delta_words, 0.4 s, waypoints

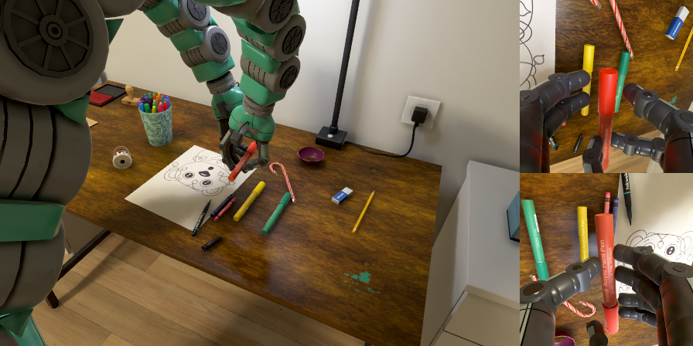R -31 468 630, -23 97 8, -90 -24 36, 8, tips 0 -12 143, 12 13 146, -12 13 145. L -10 469 701, 40 90 -16, 84 -43 -33, 31, tips 0 24 146, 12 -23 147, -12 -23 147. Camera 598, 1 61 79, 100 -2 0

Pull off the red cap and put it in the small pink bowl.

R near 1 tipaway 0 close 8t500527484i500476489m500477489 L down 2 tipaway 0 close 1t500498500i500501500m500501500
